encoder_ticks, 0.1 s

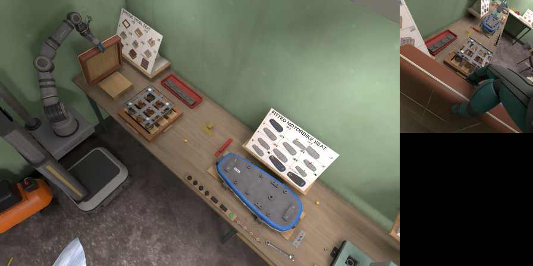R joints -65 55 -86 53 32 98 101, 527 184 353, 27 19 -95, -4 -98 -21, 48, tips 11 12 104, 17 72 105, 3 73 105. Torso joints 555. Base. Camera -90 -1073 1515, 42 28 -86, 65 -76 7
1313,2679,1070,2655,2410,3162,3193,48,11,12,104,17,72,105,3,73,105,555,0,0,2048

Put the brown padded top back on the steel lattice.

1312,2676,1069,2658,2411,3161,3192,33,16,47,94,17,49,102,3,59,103,555,4,-45,2044
